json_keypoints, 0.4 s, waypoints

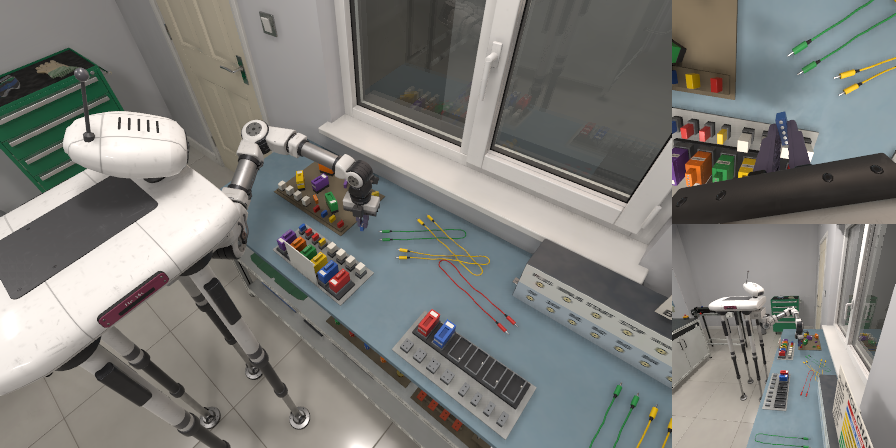R 637 -176 142, 0 0 -100, 38 -93 0, 11. Base. Camera 6 -773 1127, 43 51 -75, 67 -73 -10
{"arm": {"points": [636.9, -176.4, 261.8, 631.1, -162.0, 141.8, 642.6, -190.5, 141.8]}, "base": [0.0, 0.0, 0.000]}

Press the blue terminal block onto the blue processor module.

{"arm": {"points": [588.8, -320.7, 262.9, 586.0, -311.1, 142.9, 591.0, -330.8, 143.0]}, "base": [-0.1, 0.0, 0.000]}
